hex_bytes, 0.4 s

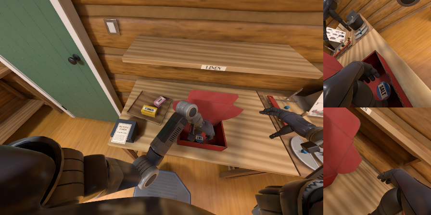R 501 455 243, -7 94 34, -10 -35 93, 96, tips 15 -12 123, 21 106 124, 4 106 125, -13 107 122, -28 104 102. L 212 566 225, 0 100 0, -99 0 16, 56, tips 15 -11 124, 22 -82 125, 4 -82 126, -12 -83 122, -27 -85 109. Base. Head 8 53. Camera 636, 0 80 60, 100 0 0

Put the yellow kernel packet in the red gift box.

8008008008008008000008008008008008008008008008008008008008008008007E39EE6067FB7BF6813CA7FF86D8017F478F8007FF7847F380078C8007FF7B37F3800800800800800
